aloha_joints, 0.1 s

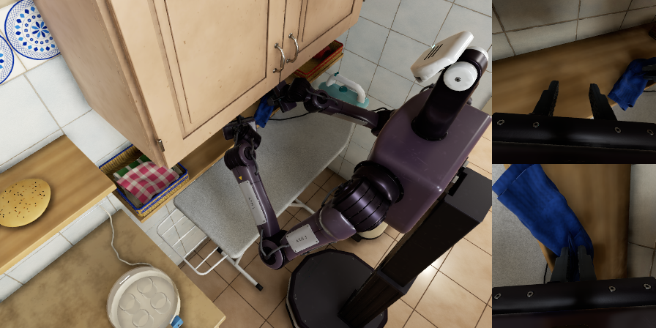R joints 25 16 -34 102 14 -85 -60, 620 -127 1162, 64 -11 -76, 75 -13 65, 11. L joints 22 25 -14 109 -50 -43 -125, 618 95 1229, 75 -43 -50, -50 -87 0, 44. Torso joints 944. Base. Camera -4 674 2140, 41 -42 -81, -73 -68 -2
[0.388, 0.429, -0.247, 1.907, -0.874, -0.757, -2.185, 0.40, 0.439, 0.273, -0.591, 1.788, 0.240, -1.476, -1.041, 0.10, 0.944, 0.000, 0.000, 0.000]

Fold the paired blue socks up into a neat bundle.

[0.388, 0.429, -0.247, 1.908, -0.874, -0.757, -2.185, 0.40, 0.442, 0.270, -0.586, 1.784, 0.238, -1.477, -1.043, 0.22, 0.944, 0.000, 0.000, 0.000]
